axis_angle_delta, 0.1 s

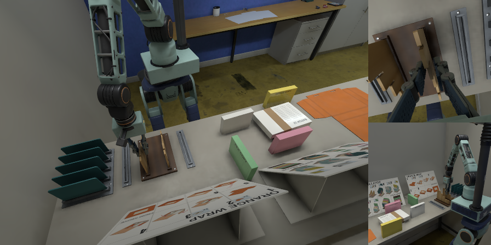R 424 -230 91, 0 0 -100, -8 -100 0, 20. Base. Camera 842 -151 638, -66 17 -73, 34 94 -8

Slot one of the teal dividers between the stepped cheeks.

position: 0.0 0.0 0.7; rotation: -0.33 -0.93 0.12 0.1
base: 0.0 0.0 0.0
